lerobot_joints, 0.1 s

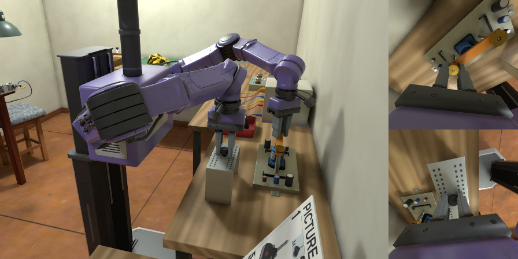R joints 128 47 73 122 -29 -106 13, 385 -131 941, 0 0 -100, -100 -1 0, 23. L joints 121 21 67 82 89 101 -27, 536 73 926, 0 0 -100, -76 -65 0, 24. Torso joints 608. Base. Camera 492 -858 1329, -24 88 -41, 96 27 1
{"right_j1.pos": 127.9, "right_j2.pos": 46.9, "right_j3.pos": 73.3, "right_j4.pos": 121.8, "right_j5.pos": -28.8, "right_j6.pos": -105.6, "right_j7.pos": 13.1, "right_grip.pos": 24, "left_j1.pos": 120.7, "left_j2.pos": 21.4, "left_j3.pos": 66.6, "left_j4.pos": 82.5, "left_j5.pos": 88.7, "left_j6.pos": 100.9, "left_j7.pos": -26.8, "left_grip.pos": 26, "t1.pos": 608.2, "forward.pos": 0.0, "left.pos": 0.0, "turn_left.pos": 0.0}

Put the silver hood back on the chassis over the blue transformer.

{"right_j1.pos": 127.9, "right_j2.pos": 46.9, "right_j3.pos": 73.3, "right_j4.pos": 121.8, "right_j5.pos": -28.9, "right_j6.pos": -105.5, "right_j7.pos": 13.1, "right_grip.pos": 14, "left_j1.pos": 120.8, "left_j2.pos": 21.3, "left_j3.pos": 66.4, "left_j4.pos": 82.3, "left_j5.pos": 88.8, "left_j6.pos": 100.9, "left_j7.pos": -63.9, "left_grip.pos": 0, "t1.pos": 608.2, "forward.pos": 0.0, "left.pos": 0.0, "turn_left.pos": 0.0}
